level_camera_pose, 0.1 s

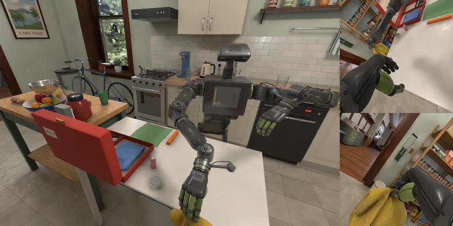R 84 520 288, -21 82 -53, -35 -57 -74, 0, tips 12 37 125, 22 51 126, 3 51 127, -13 47 122, -28 49 109. L 479 417 640, 0 100 0, 95 0 31, 46, tips 15 -16 124, 21 -77 125, 4 -78 125, -13 -78 122, -28 -80 109. Base. Camera 1469, 0 45 89, 100 -1 0
R521630322479582447465443426000t500500500i500500500m500500500r500500500l500500500 L620604410500600500595500531046t500500500i500500500m500500500r500500500l500500500 B500500500

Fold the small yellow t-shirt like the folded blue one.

R521634323t509547471i496472485m503483490 L620604410500600500595501531046m500499499
